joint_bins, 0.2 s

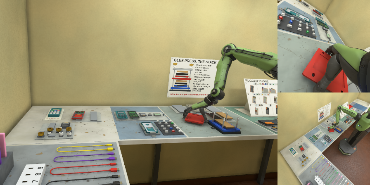R joints -60 120 120 -45 137, 421 -393 17, 4 -1 -100, 93 -37 4, 96, tips 15 -23 118, 21 116 118, 4 116 119, -13 116 116. Torso joints 642. Base. Camera 825 894 478, -2 -97 -23, -100 0 7

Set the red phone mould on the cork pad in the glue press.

130 122 128 129 121 255 128 128 128 128 128 128 128 128 128 128 128 128 128 128 128 128
